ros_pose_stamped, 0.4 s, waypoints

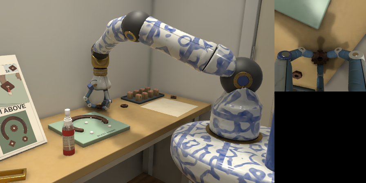R 630 -112 8, 0 0 -100, 94 -34 0, 40, tips 0 -29 132, 24 14 132, -24 14 132. Base. Camera -24 780 383, 45 -85 -26, -88 -48 3
pose: {position: {x: 0.6296, y: -0.1125, z: 0.0076}, orientation: {x: -0.818, y: -0.575, z: 0.001, w: 0.002}}
gripper: {position: 0.0397}
thumb: {thumb_x: 0.0000, thumb_y: -0.0286, thumb_z: 0.1318}
index: {index_x: 0.0238, index_y: 0.0136, index_z: 0.1316}
middle: {middle_x: -0.0238, middle_y: 0.0138, middle_z: 0.1315}
base: {forward: 0.0000, left: 0.0000, turn_left: 0.000}

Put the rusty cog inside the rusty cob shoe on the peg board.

pose: {position: {x: 0.6239, y: -0.0969, z: 0.0288}, orientation: {x: -0.813, y: -0.582, z: -0.016, w: -0.018}}
gripper: {position: 0.0248}
thumb: {thumb_x: 0.0000, thumb_y: -0.0237, thumb_z: 0.1299}
index: {index_x: 0.0177, index_y: 0.0104, index_z: 0.1287}
middle: {middle_x: -0.0180, middle_y: 0.0104, middle_z: 0.1287}
base: {forward: -0.0001, left: 0.0001, turn_left: 0.000}
